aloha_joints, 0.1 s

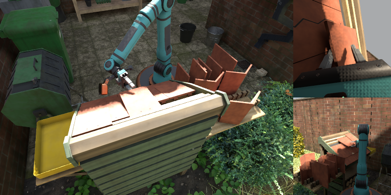R joints 14 1 124 89 80 -33, 659 81 926, 35 93 -12, 8 10 99, 54. Base. Camera 1204 501 1630, -57 -34 -75, -51 86 0
[0.237, 0.021, 2.164, 1.545, 1.401, -0.568, 0.50, 0.000, 0.000, 0.000]

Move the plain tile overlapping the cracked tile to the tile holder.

[0.220, 0.003, 2.238, 1.766, 1.385, -0.707, 0.44, 0.000, 0.000, -0.001]
